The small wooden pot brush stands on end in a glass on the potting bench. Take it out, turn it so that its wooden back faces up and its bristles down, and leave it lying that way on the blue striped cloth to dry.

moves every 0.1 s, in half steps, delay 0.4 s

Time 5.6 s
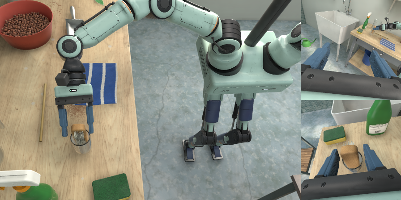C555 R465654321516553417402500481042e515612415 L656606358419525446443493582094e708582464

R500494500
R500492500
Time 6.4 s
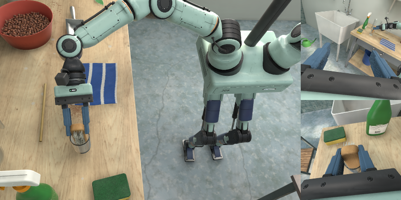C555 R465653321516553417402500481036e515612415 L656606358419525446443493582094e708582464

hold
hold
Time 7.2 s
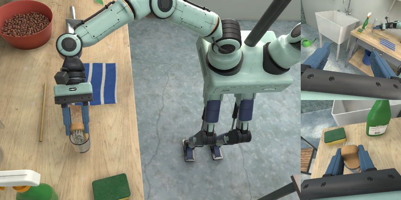C555 R465652321516553417402500481036e515611414 L656606358419525446443493582094e708582464

hold
hold
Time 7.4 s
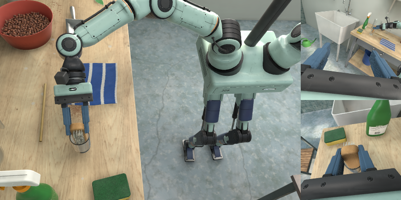C555 R465652321516553417402500481036e515612414 L656606358419525446443493582094e708582464

hold
hold
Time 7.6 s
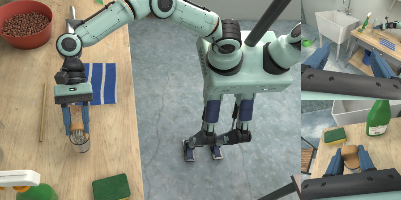C555 R465653321516553417402500481036e515612414 L656606358419525446443493582094e708582464

hold
hold
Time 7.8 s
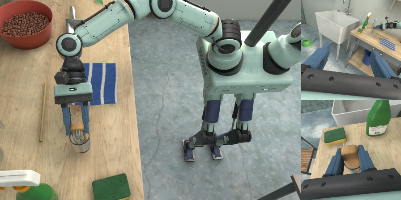C555 R465653321516553417402500481036e515612414 L656606358419525446443493582094e708582464

hold
hold
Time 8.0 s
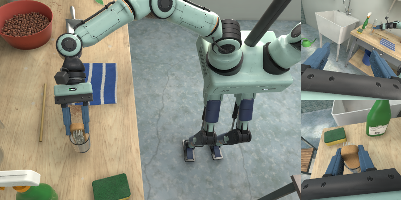C555 R465653321516553417402500481036e515612414 L656606358419525446443493582094e708582464

hold
hold
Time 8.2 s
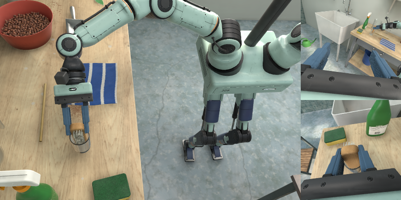C555 R465653321516553417402500481036e515612414 L656606358419525446443493582094e708582464

hold
hold
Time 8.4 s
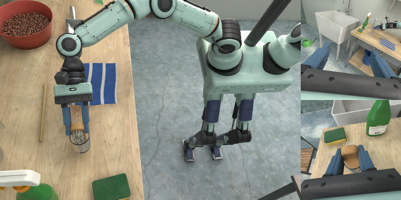C555 R465653321516553417402500481036e515612414 L656606358419525446443493582094e708582464

hold
hold
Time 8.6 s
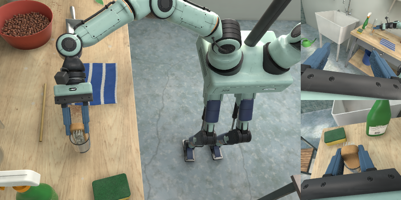C555 R465653321516553417402500481036e515612414 L656606358419525446443493582094e708582464

hold
hold
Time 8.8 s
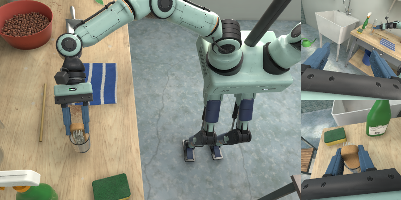C555 R465653321516553417402500481036e515612414 L656606358419525446443493582094e708582464

hold
hold
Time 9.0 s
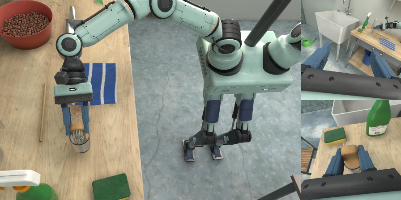C555 R465653321516553417402500481036e515612414 L656606358419525446443493582094e708582464

hold
hold
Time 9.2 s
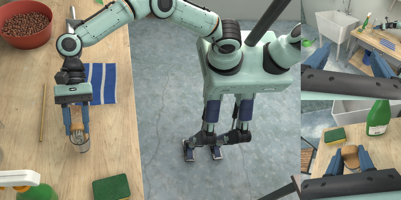C555 R465653321516553417402500481036e515612414 L656606358419525446443493582094e708582464

R500490500
R500478500500500500492
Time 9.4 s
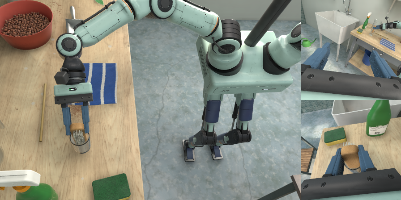C555 R465652321516553417402500481036e515611414 L656606358419525446443493582094e708582464

R500456500
R501440506501500502490
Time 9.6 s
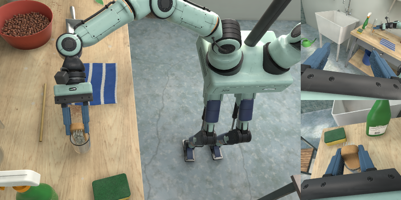C555 R465652321516553417402500481036e515611414 L656606358419525446443493582094e708582464

R504430528506496506500
R506430555512490511500
